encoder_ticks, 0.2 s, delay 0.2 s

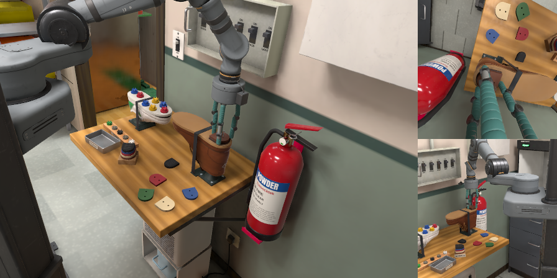R joints 13 44 59 84 -11 43 82, 448 -398 202, 0 1 -100, -48 88 0, 56. Torso joints 968. Base. Camera -400 -536 729, 82 17 -54, 26 -96 9
2199,2549,2720,3002,1928,2540,2983,56,968,0,0,2048

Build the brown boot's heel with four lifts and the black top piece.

2198,2550,2721,3003,1928,2538,2984,66,967,0,0,2048
